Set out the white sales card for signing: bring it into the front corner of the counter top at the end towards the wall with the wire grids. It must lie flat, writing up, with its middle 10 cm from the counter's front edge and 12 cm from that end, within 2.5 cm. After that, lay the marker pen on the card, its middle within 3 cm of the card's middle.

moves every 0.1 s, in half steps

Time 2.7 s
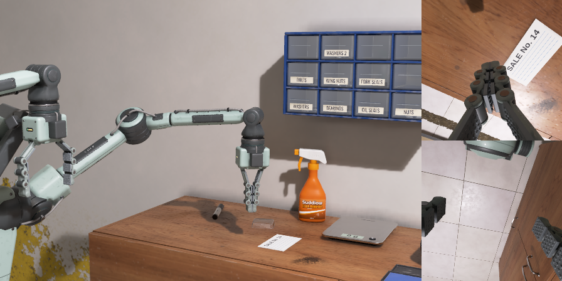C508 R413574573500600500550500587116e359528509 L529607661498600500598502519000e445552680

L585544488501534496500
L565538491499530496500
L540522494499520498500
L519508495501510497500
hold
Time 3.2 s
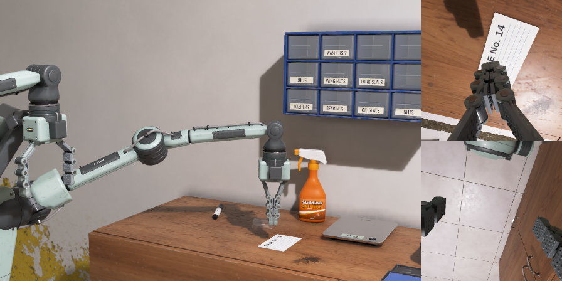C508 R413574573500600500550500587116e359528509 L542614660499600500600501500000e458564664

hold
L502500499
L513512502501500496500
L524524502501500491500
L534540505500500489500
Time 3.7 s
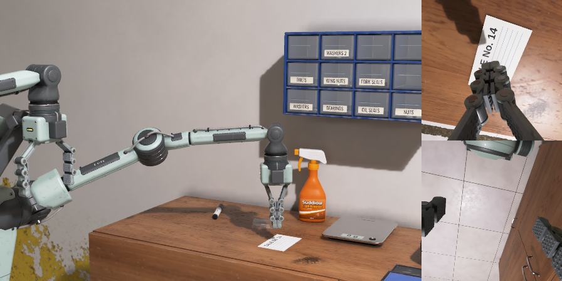C508 R413574573500600500550500587116e359529509 L545617660504600501600496500000e458565664

L536550504500500487500
L527548505501498485500
L516538503502498487500
L506526500501500491500
L504518501
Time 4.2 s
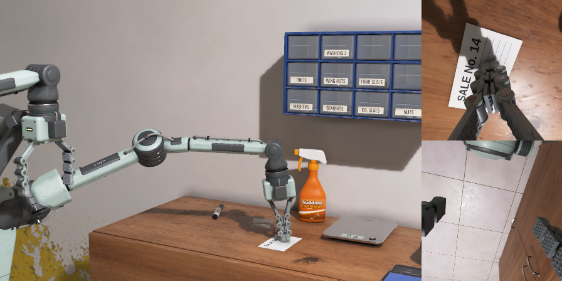C508 R412573573500600500550500587116e359528509 L550626661514599502599486500000e457567669

L504518501
hold
hold
L503502501e498494494
L500490500
L502490499
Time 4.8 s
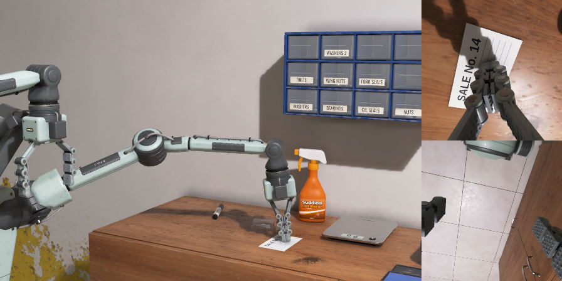C508 R413574573500600500550500587116e359529509 L550626661514599501599486500000e457566669

L503496501
L503512501
L503522501
hold
L501514502
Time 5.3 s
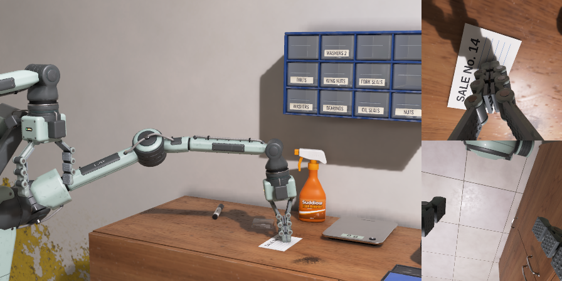C508 R412574573500600500550500587116e359528509 L551626661514599501599486500000e458566668

hold
hold
L486514507
L465514515
L441514526
L424514532
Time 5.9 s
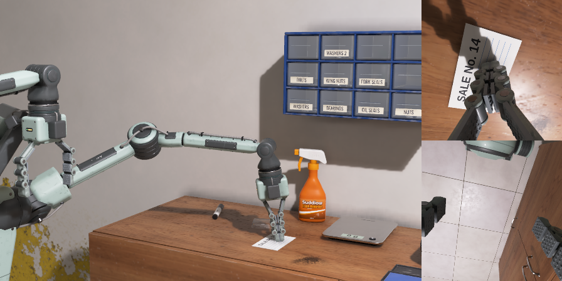C508 R412574573500600500550500587116e359529509 L544626663515599501599485500000e452562678

L416514533
L416514533e438490580
L416514533e439498573
L416516533e441510572
L416516533e441520571
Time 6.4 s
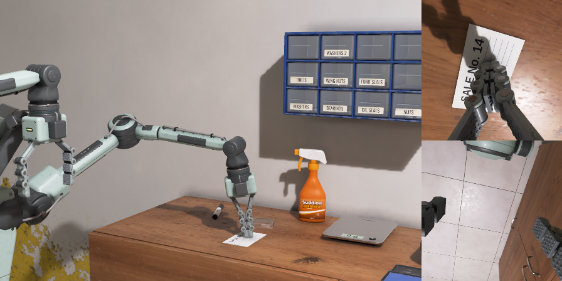C508 R412574573500600500550500587116e359529509 L523626671516599501599484500000e434560700

L416514533e441528566
L416516533e441530560
L417516530e437518550
L417516530e433502539
L415516531
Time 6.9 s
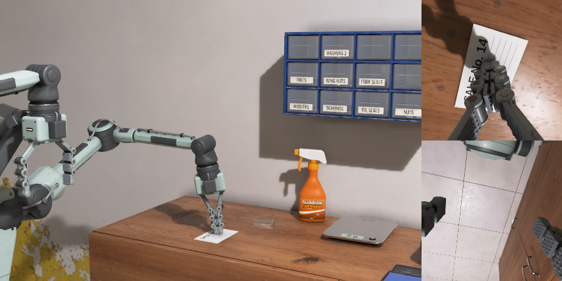C508 R412574573500600500550500587116e359529509 L502626678517599501599483500000e416564715

L415516531
L414516532
L414516532
L414516532
L416516533e418476502
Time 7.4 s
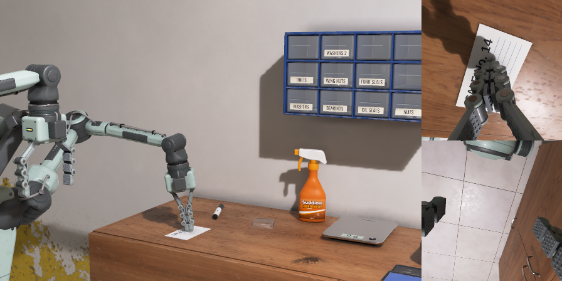C508 R412574573500600500550500587116e359529509 L481626685516599501599484500000e393558720

L415516531e416480499
L414516532e416488499
L414516532500500506500e417510505
L414516532e417536513
L417516530e423554515
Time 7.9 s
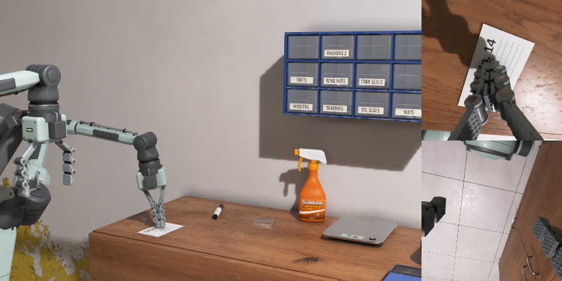C508 R412574573500600500550500587116e359528509 L459626693516599501599484500000e369559721

L430516525e439556514
L449516518e459546511
L470516511e481526505
hold
hold
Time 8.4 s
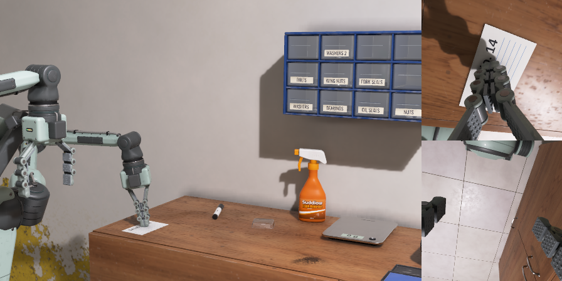C508 R412574573500600500550500587116e359529509 L449626697516599501599484500000e358569723

L494514502
L494510502
L492494503e503516508
L492472503501500504540e509530514
L508446510501502504540e527526516
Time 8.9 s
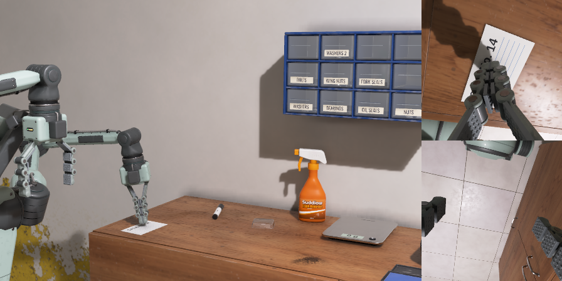C508 R413574573500600500550500587116e359529509 L448622697514599502599486500000e359572724

L527436520502506506540e545502511
L553454534502506506540e564486506
L577478547502506506540e581488507
L589494553504506505540
L595500555504506505538
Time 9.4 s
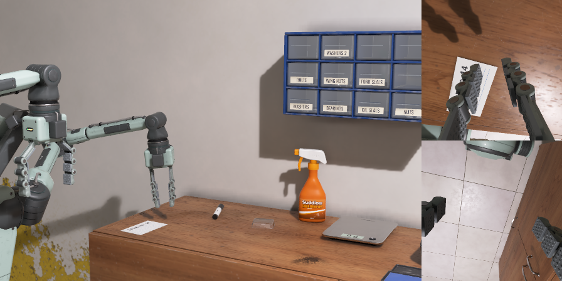C508 R413574573500600500550500587116e359528509 L466613708508600503599492494038e378571726

L594502553504506505500
L592502554506506504500
L593502556505506502500
L592502554503506503500e593516481
L591512552505506502500e595522476
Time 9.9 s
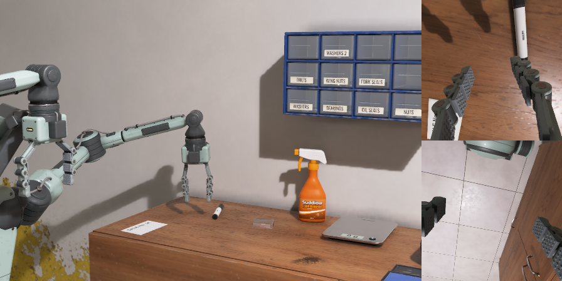C508 R413574573500600500550500587116e359528509 L491614723503600504599497488055e404575724

L589524551505506502500e594534472
L571530542505504502500e575526473
L550530531505504502500e549506476
L525516516
L510504505
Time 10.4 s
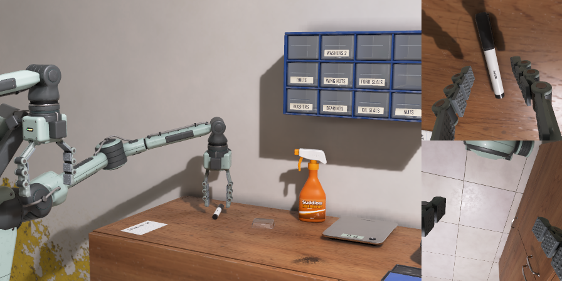C508 R413574573500600500550500587116e359528509 L504620731500600507599501485055e422580718

hold
hold
L499514504
L499528509500500500489
L501530508
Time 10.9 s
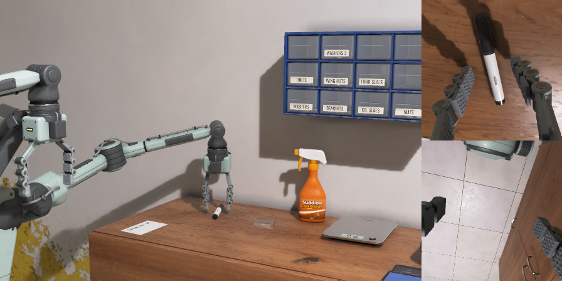C508 R413574573500600500550500587116e359529509 L504624732501600507599500484055e421581718

L500522506
L499512503
hold
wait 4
L500500500500500500460
L500500500500500500460
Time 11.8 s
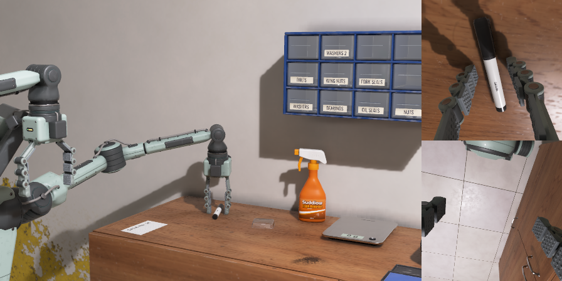C508 R413574573500600500550500587116e359529509 L504626733501600507599500484044e421582719

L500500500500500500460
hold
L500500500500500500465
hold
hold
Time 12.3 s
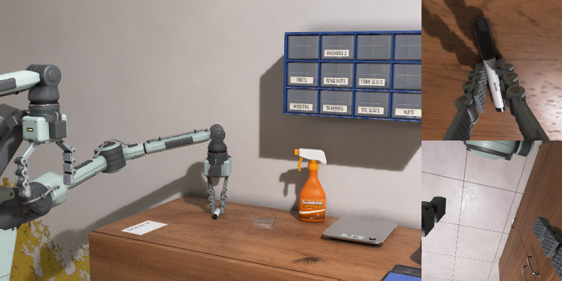C508 R413574573500600500550500587116e359529509 L504626733501600507599500484015e421582719

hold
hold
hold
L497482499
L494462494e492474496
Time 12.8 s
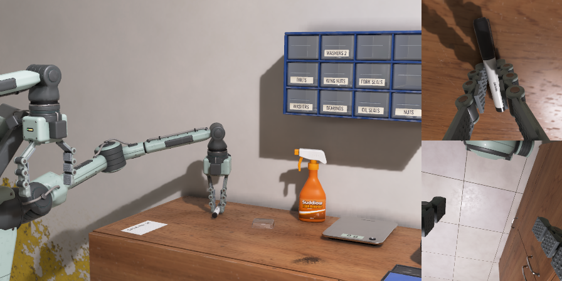C508 R413574573500600500550500587116e359529509 L504623733501600507599500484015e421582719

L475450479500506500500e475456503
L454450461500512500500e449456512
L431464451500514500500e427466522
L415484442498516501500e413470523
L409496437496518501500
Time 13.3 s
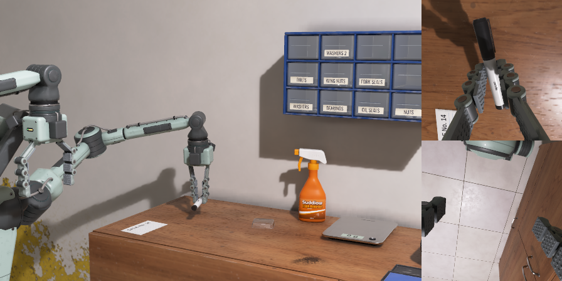C508 R413574573500600500550500587116e359529509 L488614720503600508596499473017e405571722

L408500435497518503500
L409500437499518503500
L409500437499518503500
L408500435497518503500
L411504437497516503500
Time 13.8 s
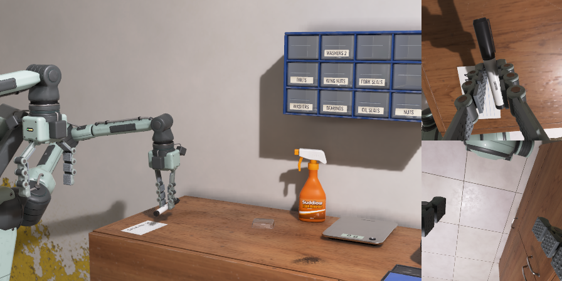C508 R413574573500600500550500587116e359529509 L463614703504600507590499457016e383567725

L419514442499518503500
L431528451499518503500
L454538468499514503500e468518505
L476544481499512503500e486522507
L491536493
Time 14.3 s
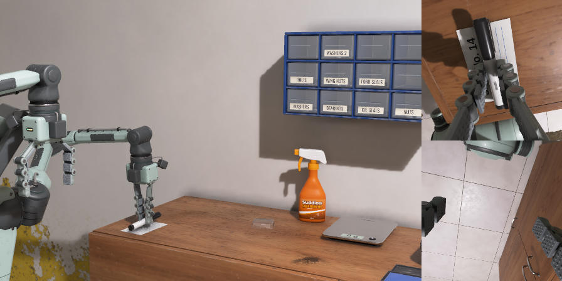C508 R413574573500600500550500587116e359528509 L450623693504600506584500445015e371571726

L497524499
L500512500
hold
hold
hold
L499504498499500498529
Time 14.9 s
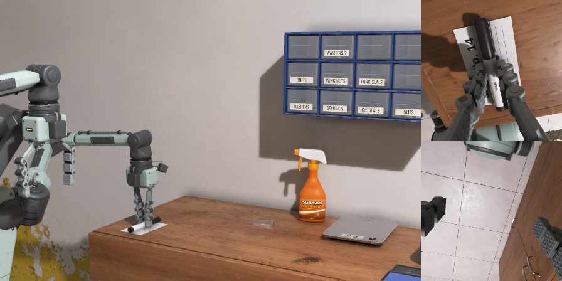C508 R412574573500600500550500587116e359529509 L450625694503600506584500445015e371572726

hold
hold
hold
hold
hold
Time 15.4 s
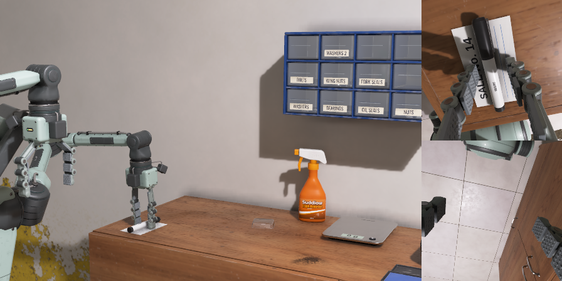C508 R413574573500600500550500587116e359529509 L450625693504600505584500445045e370572726

L501496502500500500536
L500476500
L502450499
L502422499
L500406500
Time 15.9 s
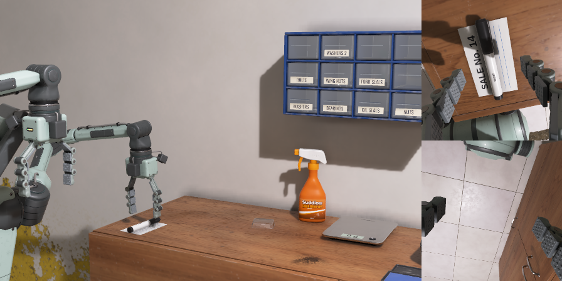C508 R413574573500600500550500587116e359529509 L450615693504600505584499445081e372570726

L500408500
L500424500e510466488
L500458500e502470489
hold
L501500502
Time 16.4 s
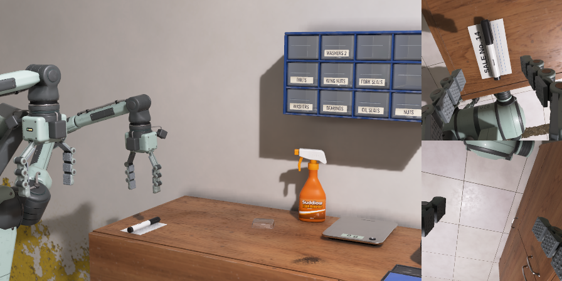C508 R412574573500600500550500587116e359528509 L450599693504600505584500445081e374564724

hold
hold
hold
hold
hold
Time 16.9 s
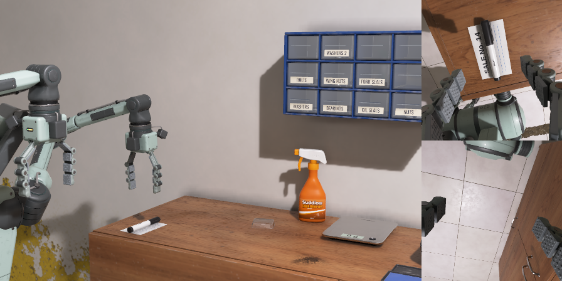C508 R413574573500600500550500587116e359528509 L450599694504600505584500445081e374564724

hold
hold
hold
hold
hold
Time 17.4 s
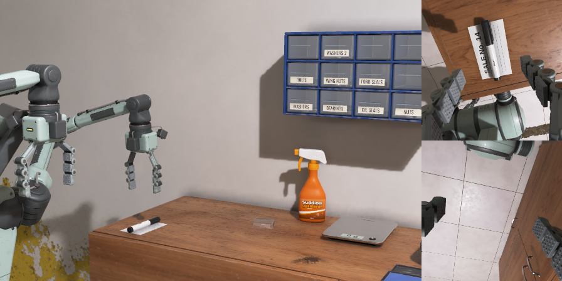C508 R413574573500600500550500587116e359528509 L450599694504600505584500445081e374564724

done
